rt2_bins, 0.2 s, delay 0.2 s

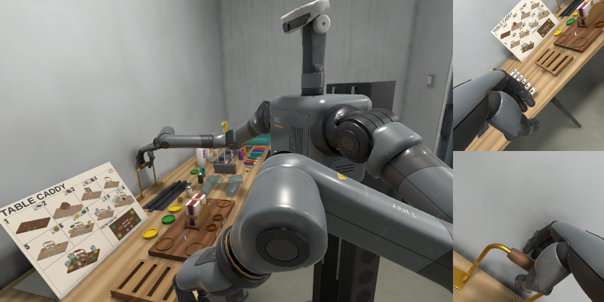R 627 -655 166, 22 -12 -97, 85 -47 25, 40, tips 17 19 124, 26 75 125, 6 75 125, -15 75 121. L 438 351 230, -1 0 -100, -71 70 0, 21, tips 16 -28 123, 25 -65 125, 6 -66 124, -13 -40 67. Base. Camera 469 607 545, -23 -94 -27, -97 25 -6

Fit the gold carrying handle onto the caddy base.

0 128 128 128 128 128 128 188 128 130 128 128 125 128 128 125 128 128 125 128 128 128 128 128 128 128 200 128 128 128 128 128 128 128 128 128 128 128 128 128 128 128
